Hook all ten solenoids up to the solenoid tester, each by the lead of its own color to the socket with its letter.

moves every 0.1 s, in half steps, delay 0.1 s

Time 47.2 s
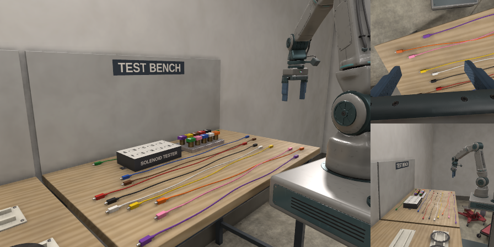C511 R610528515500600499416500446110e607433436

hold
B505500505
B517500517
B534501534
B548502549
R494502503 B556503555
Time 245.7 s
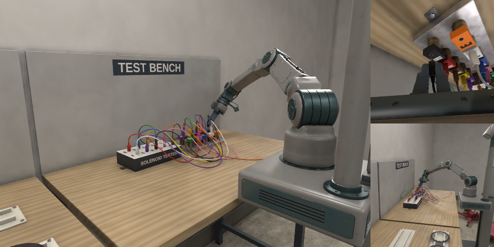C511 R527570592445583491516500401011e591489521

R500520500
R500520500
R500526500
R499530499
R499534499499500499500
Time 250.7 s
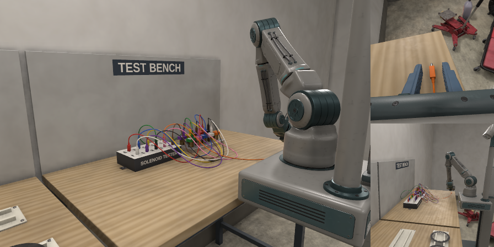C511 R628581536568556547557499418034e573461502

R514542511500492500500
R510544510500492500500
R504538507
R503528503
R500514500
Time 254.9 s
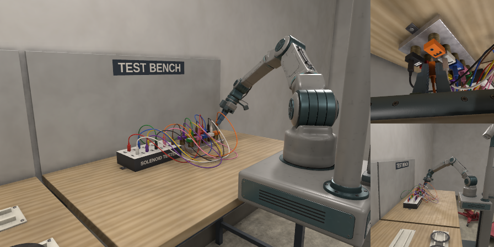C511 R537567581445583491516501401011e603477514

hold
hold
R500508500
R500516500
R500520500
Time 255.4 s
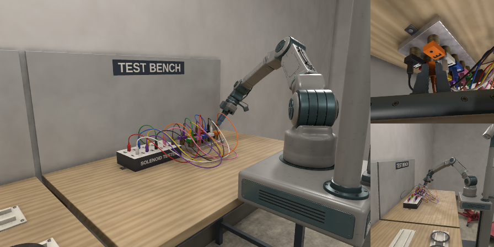C511 R537568581445583491516500401011e603478515

R500518500
R500518500
R500520500
R500520500
R500526500
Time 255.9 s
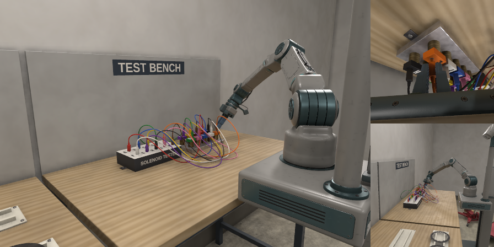C511 R537572581444583491516500401011e603480516

R499526501
R500526500
R500526500
hold
R499514499
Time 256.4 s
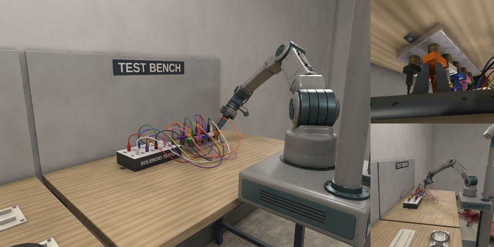C511 R538574581444582491516501401011e603482517

R499504499
R499502499
hold
hold
R499502499500500500510
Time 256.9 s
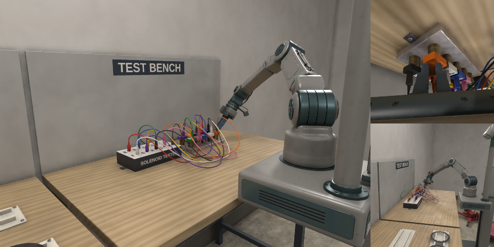C511 R538574581444583491516501401011e603481516

R499502499500500500509
hold
hold
R507488501
R520470503
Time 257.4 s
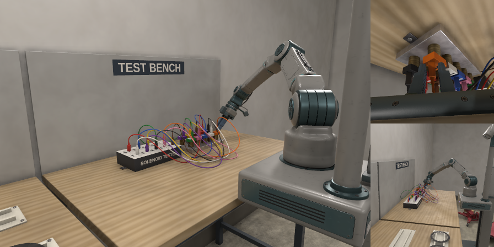C511 R537574581444583491516501401020e603481516

R535446507
R550426507
R558414510
R559406508
R554406508497500500530
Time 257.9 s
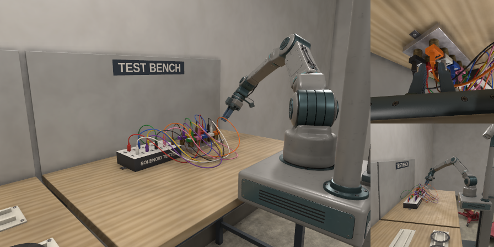C511 R547560582444583492516501401020e607475512

R544410507
R533422504500500500500
R523438503
R516460501
R507482501
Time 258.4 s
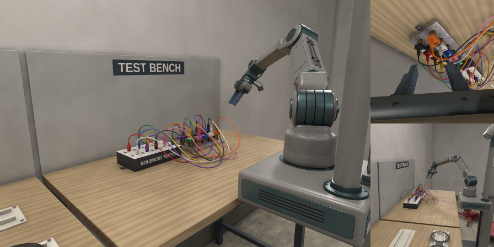C511 R557539584444583492516501401050e610467506

hold
hold
hold
hold
hold
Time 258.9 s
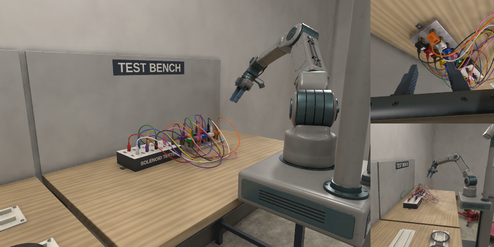C511 R558537584444583491516500401050e610467505

hold
hold
hold
hold
hold
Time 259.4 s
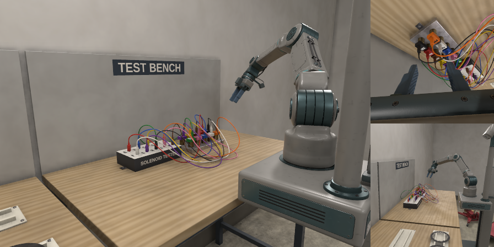C511 R558537584444583491516500401050e610467505

done
